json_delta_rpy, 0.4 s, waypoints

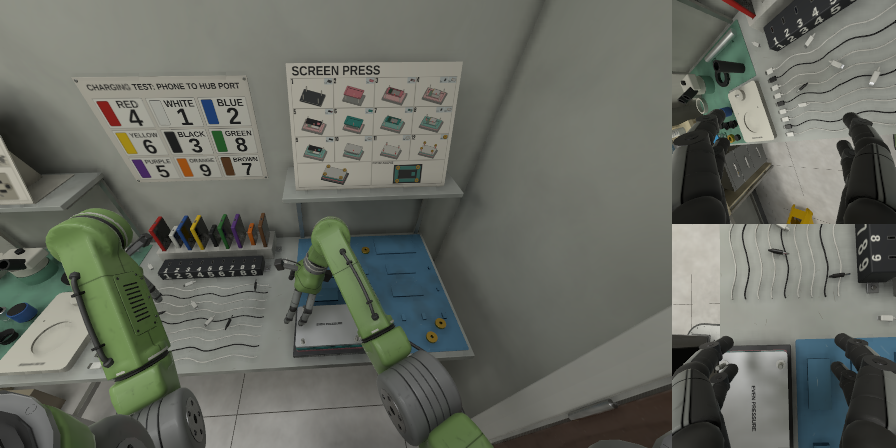R 476 126 109, -4 39 -92, 100 9 0, 113, tips 18 -64 147, 18 65 147, -18 65 147, -18 -65 147. L 417 505 223, 19 47 -86, -26 -82 -50, 126, tips 18 74 147, 18 -74 146, -18 -74 146, -18 74 147. Base. Camera 116 5 715, 74 3 -68, 4 -100 0

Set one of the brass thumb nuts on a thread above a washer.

{"right": {"position": {"x": 69.9, "y": -52.2, "z": 7.4}, "rotation": {"roll": 4.7, "pitch": 0.4, "yaw": -14.7}, "grip": 0.70, "thumb": {"thumb_x": 0.0, "thumb_y": 9.6, "thumb_z": 0.1}, "index": {"index_x": 0.0, "index_y": -18.2, "index_z": -0.1}, "middle": {"middle_x": 0.0, "middle_y": -17.6, "middle_z": -0.1}, "ring": {"ring_x": 0.0, "ring_y": 17.1, "ring_z": -0.1}}, "left": {"position": {"x": 0.2, "y": -0.3, "z": 0.1}, "thumb": {"thumb_x": 0.0, "thumb_y": -0.1, "thumb_z": 0.0}, "index": {"index_x": 0.0, "index_y": 0.2, "index_z": 0.1}, "middle": {"middle_x": 0.0, "middle_y": 0.2, "middle_z": 0.0}, "ring": {"ring_x": 0.0, "ring_y": 0.1, "ring_z": -0.1}}, "base": {"forward": -0.1, "left": 0.0, "turn_left": 0.0}}
